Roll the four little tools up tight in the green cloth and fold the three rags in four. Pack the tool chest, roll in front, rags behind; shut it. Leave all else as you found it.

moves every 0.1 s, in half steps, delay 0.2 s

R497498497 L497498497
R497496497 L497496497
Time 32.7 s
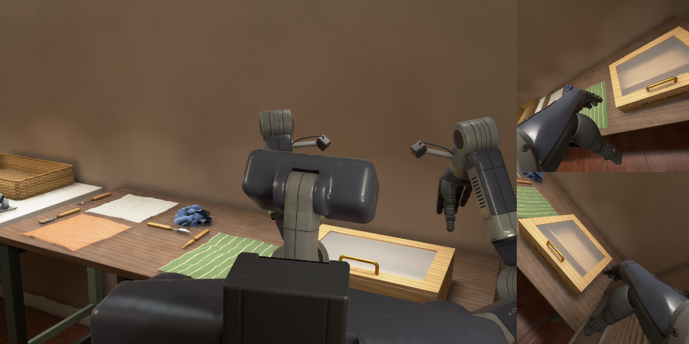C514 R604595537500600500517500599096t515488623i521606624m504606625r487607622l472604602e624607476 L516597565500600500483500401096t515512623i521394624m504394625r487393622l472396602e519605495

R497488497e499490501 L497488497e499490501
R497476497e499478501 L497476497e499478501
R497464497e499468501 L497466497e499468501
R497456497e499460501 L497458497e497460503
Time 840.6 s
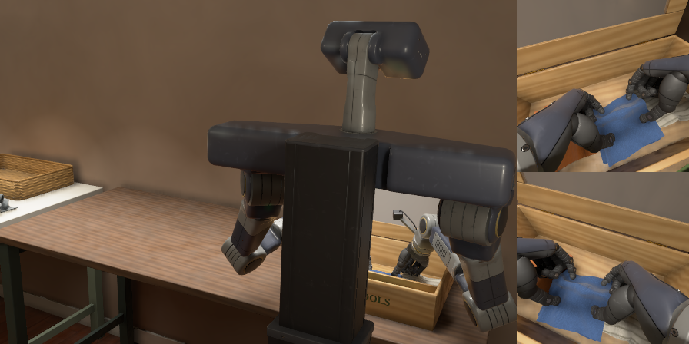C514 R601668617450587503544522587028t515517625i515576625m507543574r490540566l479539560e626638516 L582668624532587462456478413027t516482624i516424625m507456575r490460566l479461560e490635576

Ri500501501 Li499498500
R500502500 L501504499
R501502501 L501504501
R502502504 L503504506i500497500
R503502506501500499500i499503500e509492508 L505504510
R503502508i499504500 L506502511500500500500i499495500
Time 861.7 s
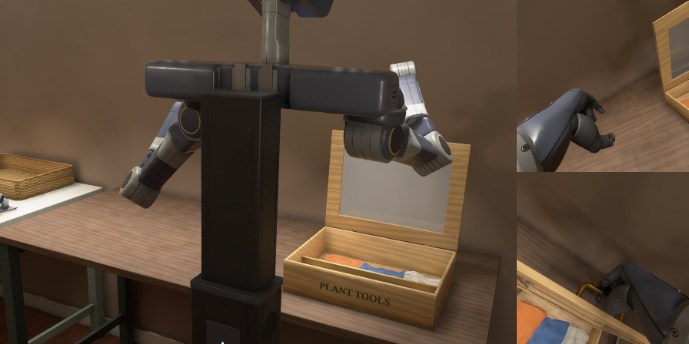C514 R605579661493599485546517587000t516540624i523551625m504550625r488554621l472554609e606568583 L477587666523597508455518412027t515482624i515423625m507456575r490460566l479461560e418601603

R479486458510500495500
R477488457510500495500
R479486458510502495500
R479488461510502495500
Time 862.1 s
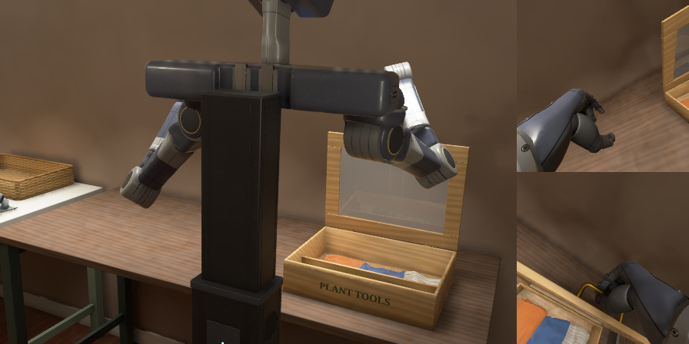C514 R602578655496600491546510588000t516540624i523551625m504550625r488554621l472554609e608575578 L477587666523597508455518412027t515482624i515423625m507456575r490460566l479461560e418601603

R480490462510500495500
R480492465508500497500
R483492468508500497500i497486494r500497499l501497499e505514483
R485492472507500498500e507512484
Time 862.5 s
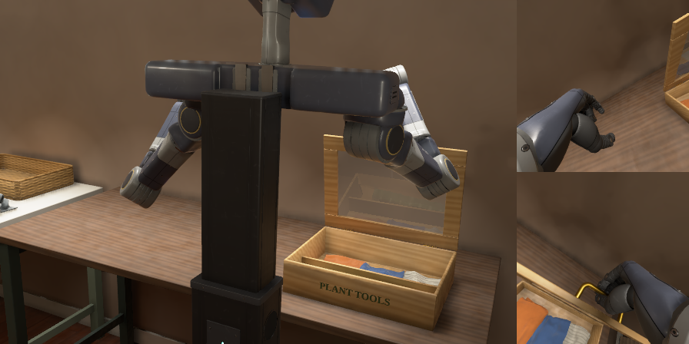C514 R597578646500600499546501589000t516540624i523551625m504550625r488554621l472554609e608581574 L478587666523597508455518412027t515482624i515423625m507456575r490460566l479461560e418601603

R485492475506502497500e504510490
R488492478504502498500
R491492483504500498500
R493490488
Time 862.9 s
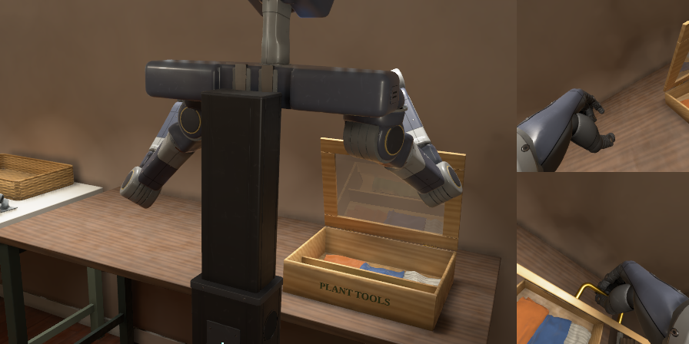C514 R595578642502600504546496588000t516540624i522551625m504550625r487554621l473554609e609585570 L477587666523597508455518412027t515482624i515423625m507456575r490460566l479461560e418601603

R494490492
R496490493
hold
hold
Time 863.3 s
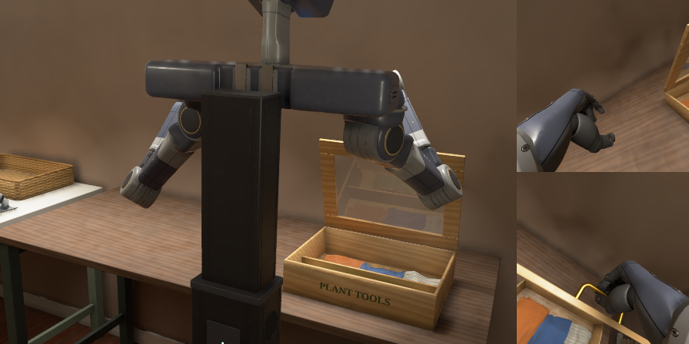C514 R594578640503600506546494588000t516540624i522551625m504550625r487554621l473553609e609586569 L478587666523597508455518412027t515482624i515423625m507456575r490460566l479461560e418601603

hold
R497490497
R497490500 B499500500
R499490501i497486493r501496498 B497499500
R499490504 B495499500
R499490507 B493499500
R502488510i503488495r500497499 B492499500
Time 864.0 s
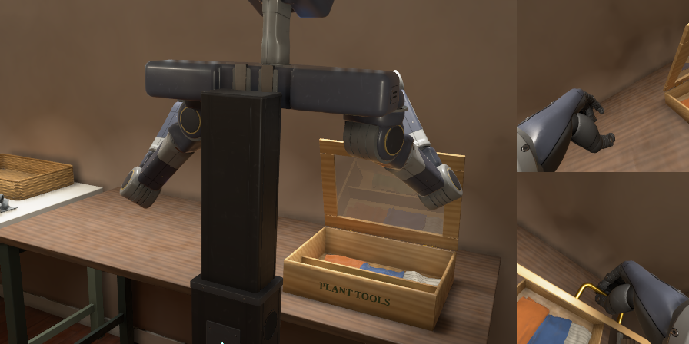C514 R594578640503600505546494589000t516540624i521551625m504550625r487554621l472553609e609586569 L477587666523597508455518412027t515482624i515423625m507456575r490460566l479461560e418601602

R502488513 B491498500
R503490517 B490498500
R503490520i498487494r501496498l500498500 B489498500
R503488520 B488498500
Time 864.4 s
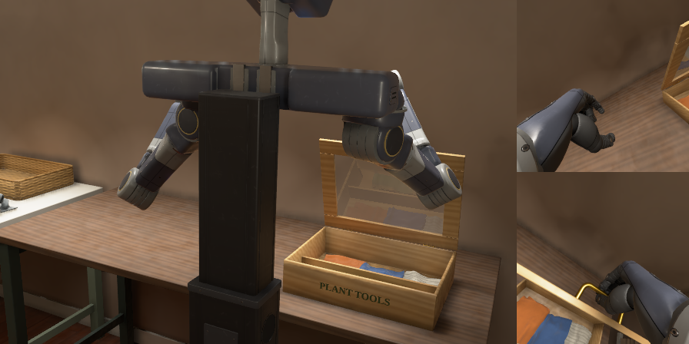C514 R594578640503600505546494589000t515540624i521551625m504550625r487554621l472553609e607585567 L476587663523597508455518412027t515482624i515423625m507456575r490460566l479461560e417601599

R504490523 B487497500
R505490524l501497499 B486497500
R506490525 B485497500
R506490525 B484497500
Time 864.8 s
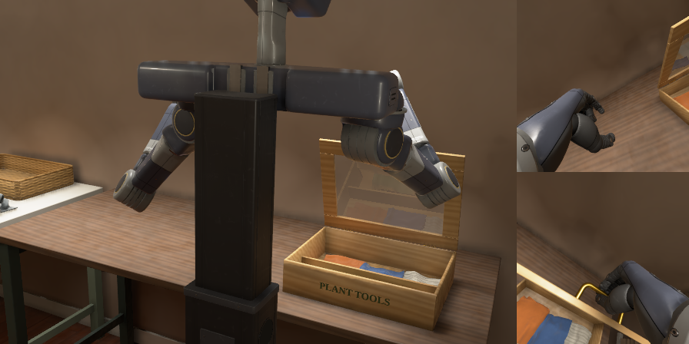C514 R594578640503600505546494589000t515540624i519551625m504550625r488553621l471554610e605583564 L475587658523597508455518412027t515482624i515423625m507456575r490460566l479461560e416601594

R505490527 B484497500
R507490528 B484497500
R507488528 B484497500
R507488528 B484497500
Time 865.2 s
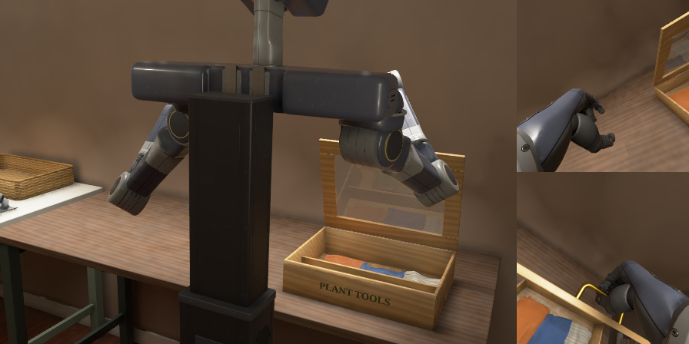C514 R594579640503600505546494589000t515540624i519551625m504550625r488553621l472553610e602581560 L473587651523597508455518412027t515482624i515423625m507456575r490460566l479461560e414601587

R507490528 B484497500
R505490527e498482511 B484497500
R505490524e498482511 B485497500
R504490523e496484513 B486497500
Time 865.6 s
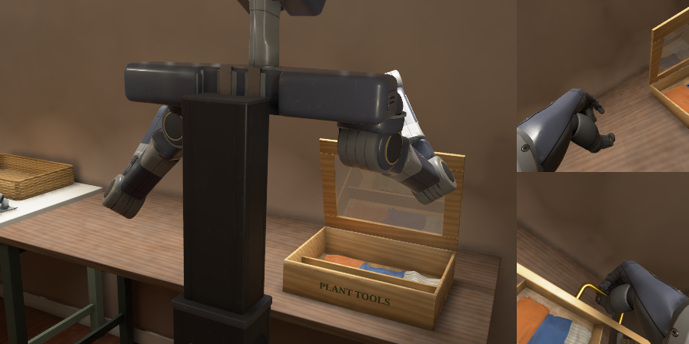C514 R594578640503600505546494589000t515540624i519551625m504549625r488553621l472553609e599578556 L471587645523597508455518412027t515482624i515423625m507456575r490460566l479461560e412601580

R504488523e493486513 B487497500
R505488521e493484513 B487497499
R505488518e495484511 B488498500
R505490515i501488495r500497499e495488509 B490498500
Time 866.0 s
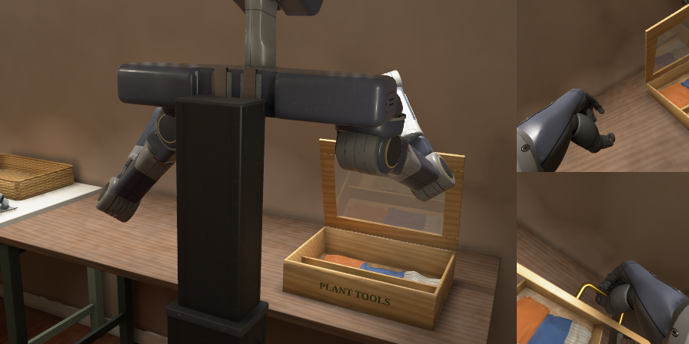C514 R594578640503600505546494589000t515540624i519551625m504550625r488553621l472553609e597575552 L469587638523597508455518412027t515482624i515423625m507456575r490460566l479461560e410601574

R503490511e495488509 B491498500
R502488510e496488507 B492499500
R502490507e496490507 B494499500
R500490506e497490506 B496499500
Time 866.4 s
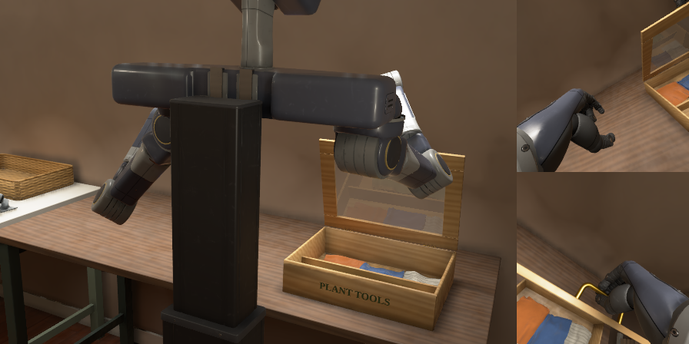C514 R594578640503600505546494589000t515540624i522551625m504549625r488554622l472553609e595573550 L468587633523597508455518412027t515482624i515423625m507456575r490460566l479461560e409601570

B497499500
R499490499
hold
hold
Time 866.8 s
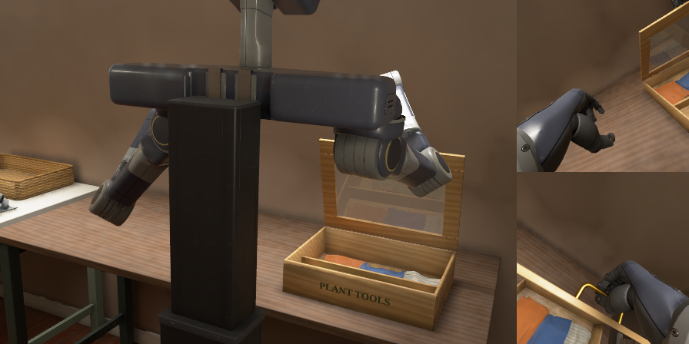C514 R594578640503600505546494589000t516540624i523551625m504549625r488553622l472553609e594572549 L468587631523597508455518412027t515482624i515423625m507456575r490460566l479461560e408601568

R493492490
R488494483504502498500
R485496478
R484496474504500498500
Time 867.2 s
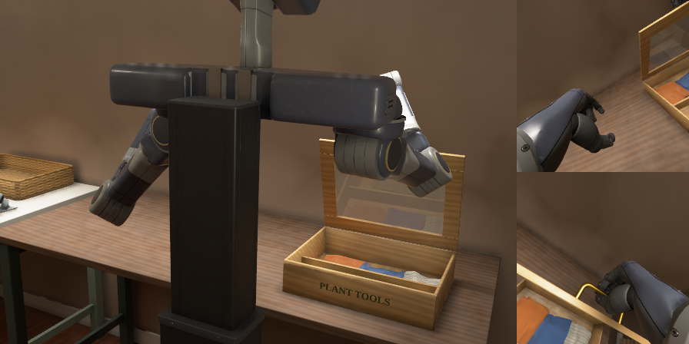C514 R594579639503600505546494588000t516540624i523551625m504549625r488553622l472553609e594572548 L468587631523597508455518412027t515482624i515423625m507456575r490460566l479461560e408601567

R481498471506500497500
R479500467507502498500i497487494m500498498r501496498
R477504460507502498500
R474508454506500497500
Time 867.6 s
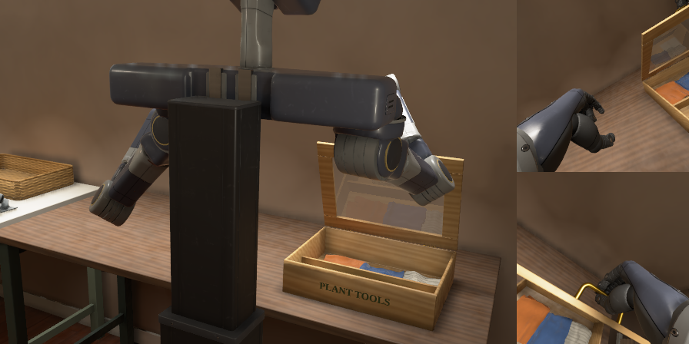C514 R591580635505599509546490588000t516540624i523551625m504549625r488554622l472553609e595576545 L468587631523597508455518413027t515482624i515423625m507456575r490460566l479461560e408601567

R471512449504500498500
R470516447506502500500
R469520446
R469524446503500500500e499536466
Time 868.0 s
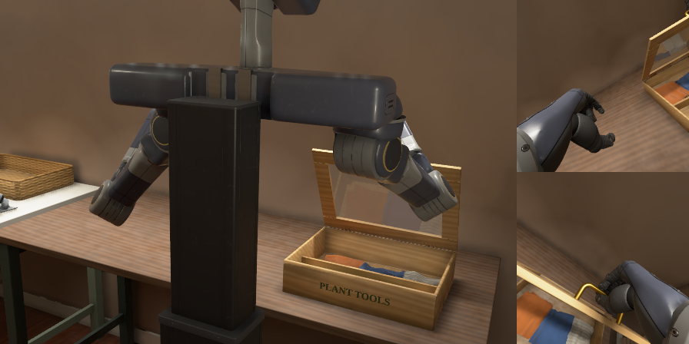C514 R588582628508599513546485588000t515540624i521551625m504550624r488553621l472553609e595584540 L468587631523597508455518412027t515482624i515423625m507456575r490460566l479461560e408601567

R470526447503500500500t504524489i499488495m501498499r500497499l502497499e497536465
R471528449e493538466
R470530450500502500500e489542465
R472534451503502500500e487540461
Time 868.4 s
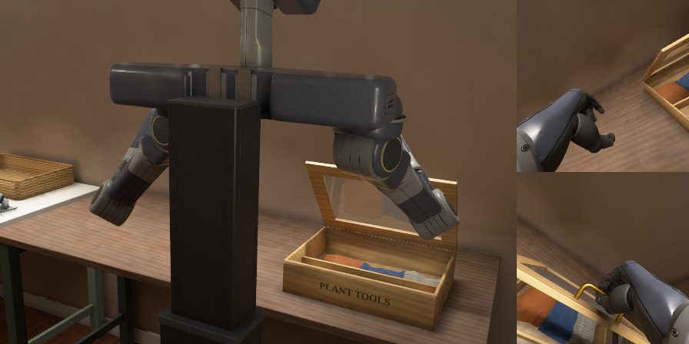C514 R581588617509598517545481587000t515540624i520551625m504550624r488553621l472553609e594593532 L468587631523597508455518413027t515482624i515423625m507456575r490460566l479461560e408601567

R473536453
R474538454
R475540457
R475542457
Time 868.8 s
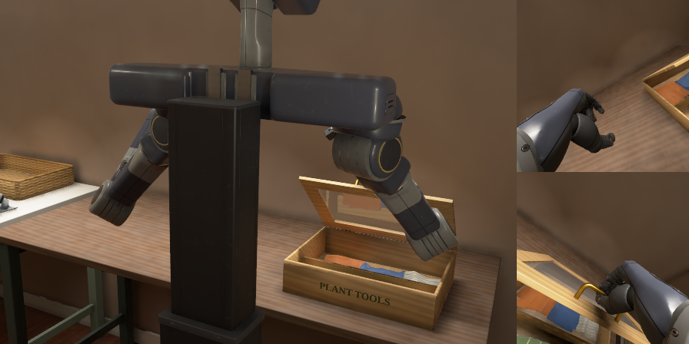C514 R577595608510598519546478586000t515540624i519551625m504550624r488553622l472553609e591601523 L468587631523597508455518413027t515482624i515423625m507456575r490460566l479461560e408601568

R476546458
R477548460
R478548463t505524489i500489495r500496498
R479550464e453536436
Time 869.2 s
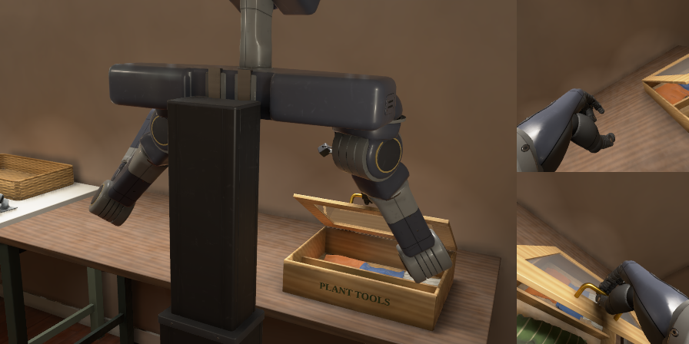C514 R572605599511598519546478586000t515540624i519551625m504550624r488553622l472553609e586610514 L468587631523597508455518412027t515482624i515423625m507456575r490460566l479461560e408601568

R482552467500500503500e446532435
R482550469e437530438
R484546474e427528443
R485544475e405524446
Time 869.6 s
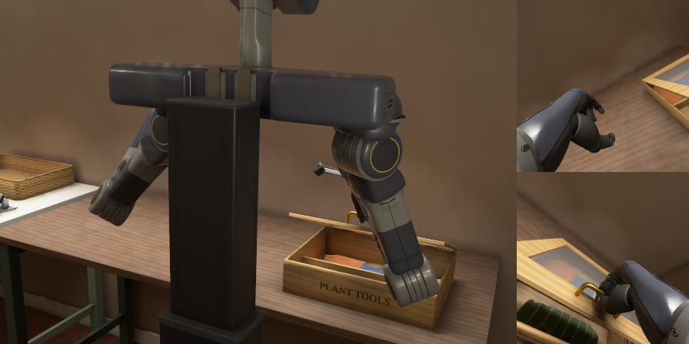C514 R569616593511598519545478587000t515540624i519551625m505550624r487553621l472553609e575617500 L468587631523597508455518413027t515482624i515423625m507456575r490460566l479461560e408601567

R487540479e363520454
R487532485e321506469
R487530485i501490496m500499500l500498499e337490481
R488528486
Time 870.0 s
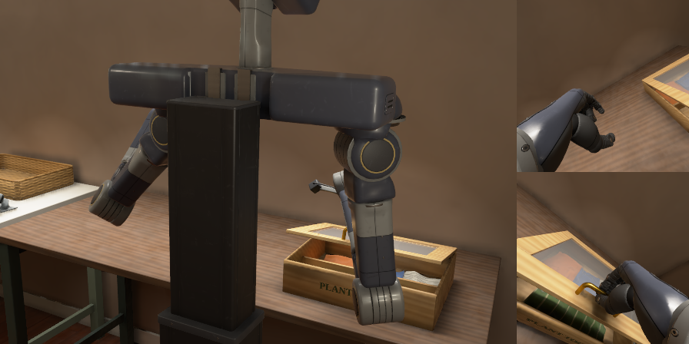C514 R567626589511598519545478587000t515540624i519550624m505550624r487553621l472553609e554622490 L468587631523597508455518412027t515482624i515423625m507456575r490460566l479461560e408601568

R488528486
R488522489
R490514490t503523490r501496498
hold
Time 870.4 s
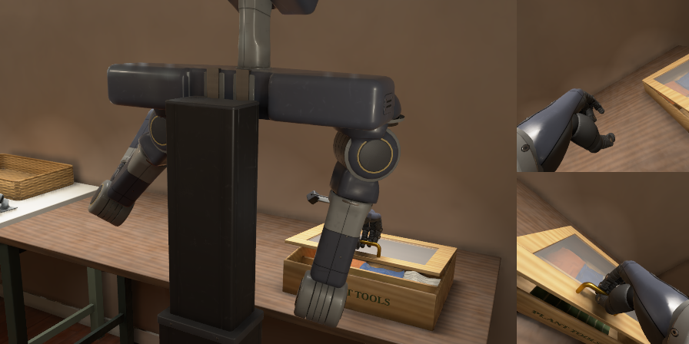C514 R566632587511598518545478587000t516541624i521551625m504550625r487553621l472553609e529620486 L467587631523597508455518412027t515482624i515423625m507456575r490460566l479461560e408601568

Ri499489495
R491500495
hold
R493502496
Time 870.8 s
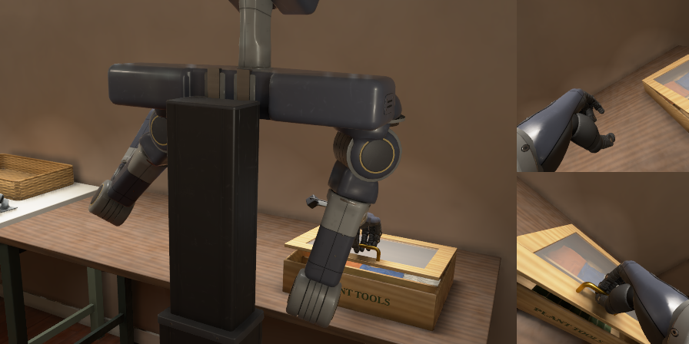C514 R566634587511598519545478587000t516541624i522551625m504550625r487553621l472553609e526619485 L467587631523597508455518412027t515482624i515423625m507456575r490460566l479461560e408601568

R496508496
R494512495
R494516495i498490496
R494516495
R494514495m500496497
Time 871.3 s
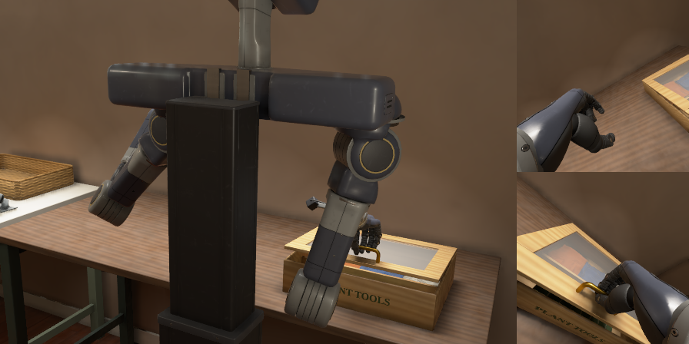C514 R566635586511598518545478587000t516541624i522550625m504549625r488553621l472553609e525619485 L467587631523597508455518413027t515482624i515423625m507456575r490460566l479461560e408601568

R494512495l501498500
R496512496m500497498
R496512496
R496510496t504523489m500498499
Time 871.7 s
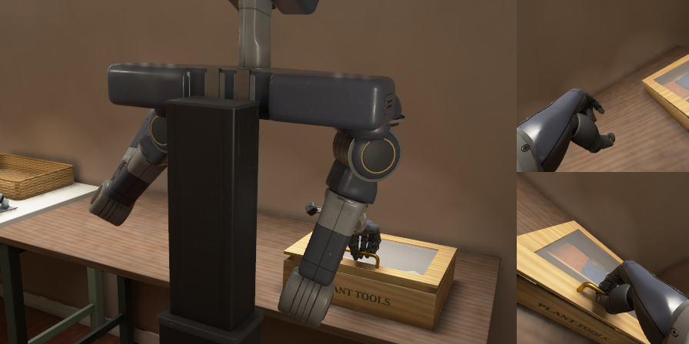C514 R565638586511598518545479587000t515540624i520551625m504549624r488553621l472553609e523618484 L467587631523597508455518413027t515482624i515423625m507456575r490460566l479461560e408601568

R497508494r500498499l502496499
R497506494t504524489i500489495m500497498
R496506496t504523490i500487495
R497504497
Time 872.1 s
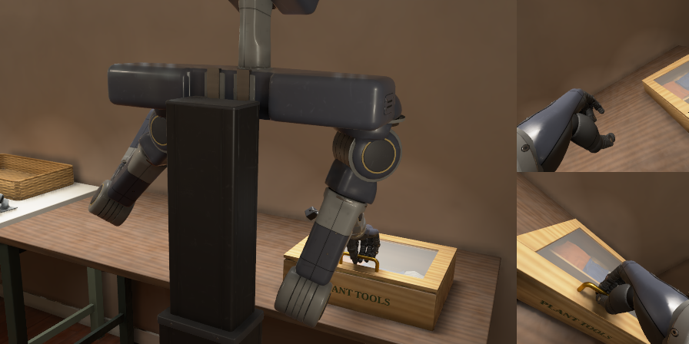C514 R565642585510598519545479587000t515541623i520550625m504548623r488552621l472555610e521617483 L467587631523597508455518413027t515482624i515423625m507456575r490460566l479461560e408601568

R497502497l501495498
Ri496488494
Rl501495498
R496500496
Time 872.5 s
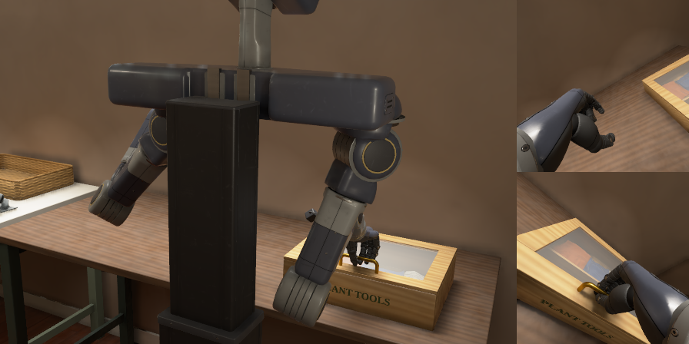C514 R565643585510598519545478586000t515541623i524549625m504548623r487552620l472555610e521617482 L467587631523597508455518413027t515482624i515423625m507456575r490460566l479461560e408601568

Rt505522490i498489495l501497499
R498502496t503511497i500494498m500499500r500499500l502498499
R498496496t500499500i501500500m500501500r500501500l501500500
R498492496t500498500i501501500m500502500r500502500l500501500
Rt500497500i500502500m500503500r500503500l500502500
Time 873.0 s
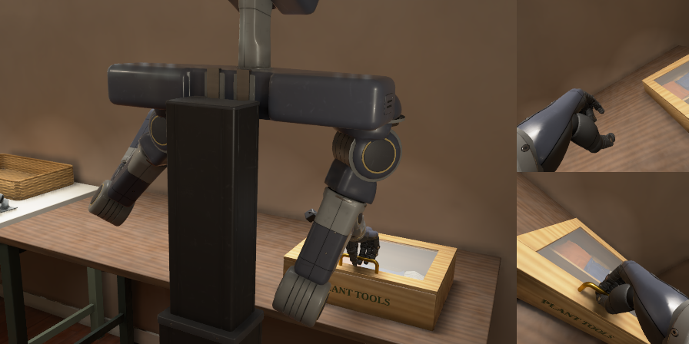C514 R565643585510598519545479587000t514541624i521551625m504548623r487552621l471556610e521617482 L467587631523597508455518412027t515482624i515423625m507456575r490460566l479461560e408601568

Rt500497500i500503500m500504500r500504500l501501499
Rt501491500i500512501m500508500r500508500l501509499
Rt501483500i500517500m500521501r499520501l500513500
Rt501483501i500518500m500525501r501514500l500516501
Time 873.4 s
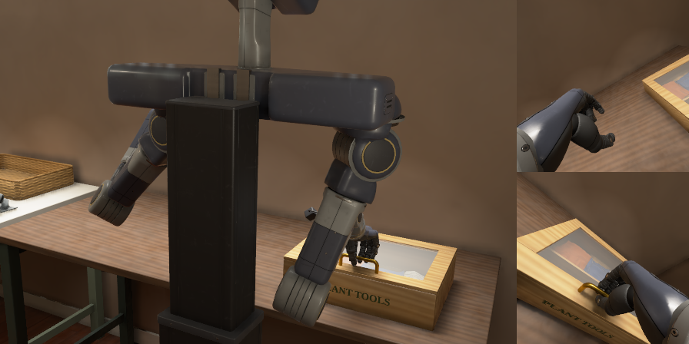C514 R564642585510598519546479586000t514538624i522553625m504552624r487555621l472557609e521617482 L467587631523597508455518412027t515482624i515423625m507456575r490460566l479461560e408601568

Ri500513499m500516501r501511500l500512500
R501500499t500495500r501505500l501508500
Rm500499501
hold
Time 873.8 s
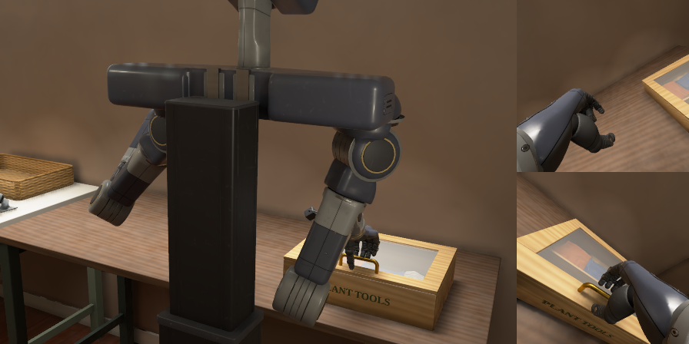C514 R564642585510598519546479586041t515520625i522574625m504576625r488573621l472575610e521617482 L467587631523597508455518412027t515482624i515423625m507456575r490460566l479461560e408601568

Ri499500500
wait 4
R503502497
hold
hold
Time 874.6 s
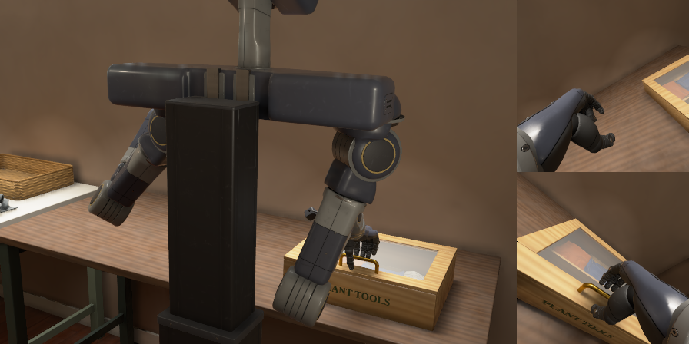C514 R564642585510598519546479586041t515519624i521575625m504575626r488576622l473578610e521617483 L467587631523597508455518413027t515482624i515423625m507456575r490460566l479461560e408601568

Rt500499500i500501500m500501499r500501500l500501500 Lt499502500i500499500
R500490497t500490500i500509500m500510499r500509500l500509500 L500498494t499510500i500491500
R500476494t500482500i500517500m500517500r500515500l500514499 L501500490t499518500i500482500
R500462492t500476500i500524500m500524500r500521501l500517496 L501500487t500521500i500480500
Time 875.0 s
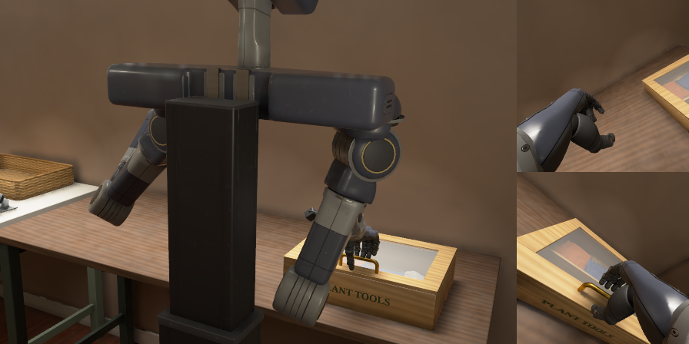C514 R565642585510598519546479586043t515518624i521576625m504575625r488576622l473579610e521617483 L467587631523597508455518413029t515483624i515423625m507456575r490460566l479461560e408601568

R500454489t500481500i500519500m500521500r500523500l500515494 L502500486t501519499i501483499
R504450484t500486498m500515499l499512494e512506511 L501500484t501514498i501489498
R511448480i500505499m500507500e517508514 L501502484i500493499
R516450474497498500500t500496499i500503499e523510513 L499502483t500503499
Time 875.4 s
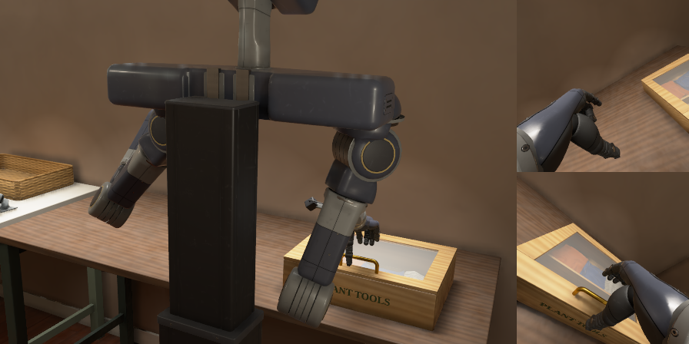C514 R564634584510598519546479586095t515493624i521602625m504602625r488602623l473599605e523618483 L467587629523597508455518412064t515507624i515399625m507456575r490460566l479461560e409602567

R522454468 L501500482
R526456467497498503500 L502500483
R526456467 L502502483
R527456465499498501500 L501502482
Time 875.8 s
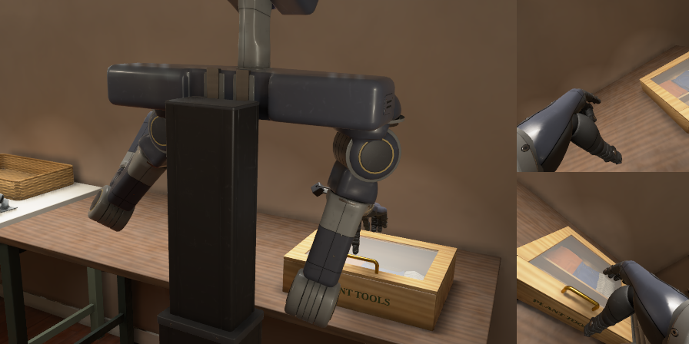C514 R568623578509598517545480587096t515487623i521606624m503606625r488607622l473601604e526619485 L467588626523597508455518413072t515512623i515394624m507456575r490460566l479461560e409603564

R526458464497498500500 L499500483
R529460464497500500500 L499500483
R531462464497500503500 L501502484
R533464462 L502502483
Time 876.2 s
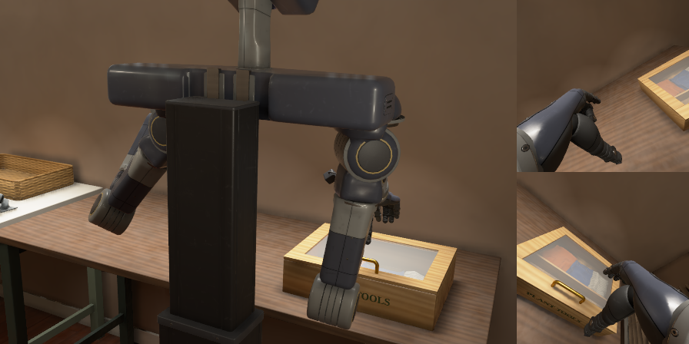C514 R573615572508598516544482588096t515488623i521606624m503606625r488607622l473601604e537622488 L467588623523597508455518412072t515512623i515394624m507456575r490460566l479461560e410605562

R536466462497500500500 L501502482
R534466464497500500500 L499502483
R533466462 L499500483
R529470467499500501500 L500500486500498500500
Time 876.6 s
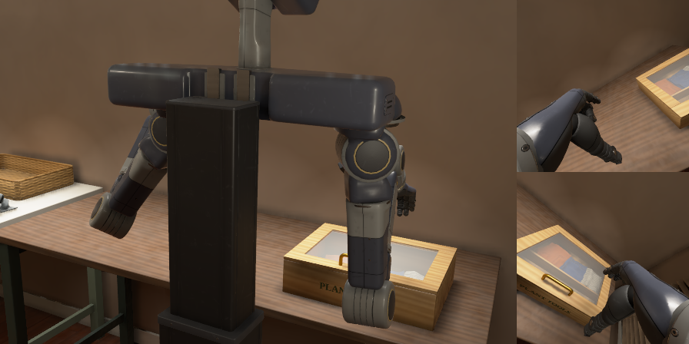C514 R581606563508599514544484588096t515488623i521606624m503606625r488607622l473601604e554623489 L467589620523597508455518412072t515512623i515394624m507456575r490460566l479461560e411606560

R525474471 L498500487
R521480478499500501500 L500500489
R515486484 L500500492
R507492490
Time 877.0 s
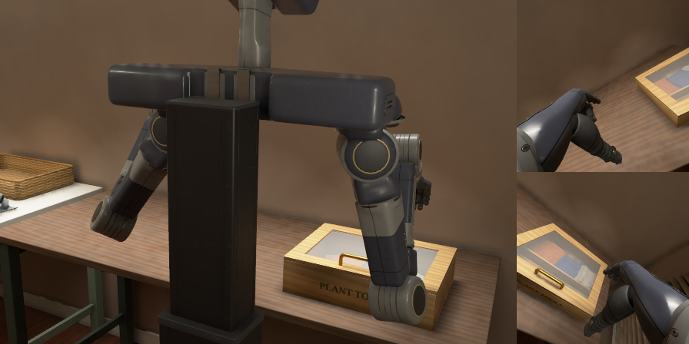C514 R586600557507599514544485588096t515488623i521606624m503606625r488607622l473601604e568620489 L467590617523597508456518412072t515512623i515394624m507456575r490460566l479461560e412608558

hold
hold
hold
hold
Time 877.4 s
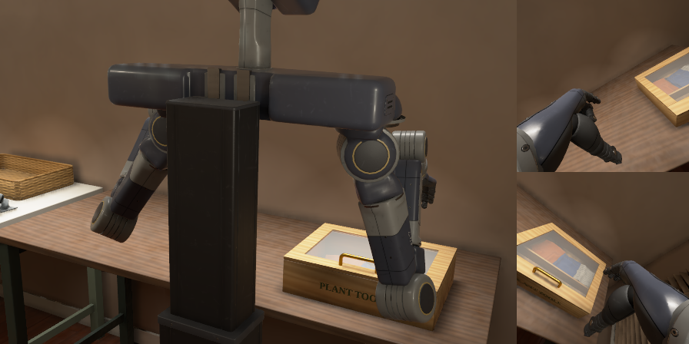C514 R588599555506599513544486588096t515488623i521606624m503606625r488607622l473601604e571619489 L467590616523597508456518412072t515512623i515394624m507456575r490460566l479461560e412608557

hold
hold
hold
hold
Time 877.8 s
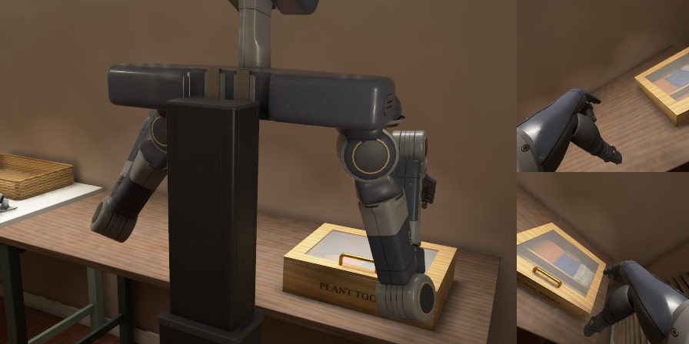C514 R588599555506599513544486588096t515488623i521606624m503606625r488607622l473601604e571619489 L467590617523597508456518412072t515512623i515394624m507456575r490460566l479461560e412608557

hold
hold
hold
hold
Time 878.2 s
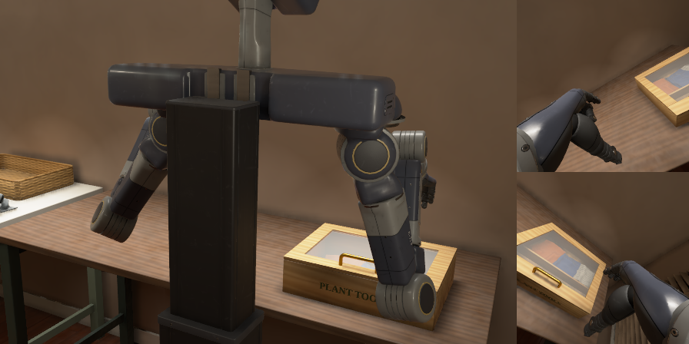C514 R588599555506599513544486588096t515488623i521606624m503606625r488607622l473601604e571619489 L467590617523597508456518412072t515512623i515394624m507456575r490460566l479461560e412608557

done
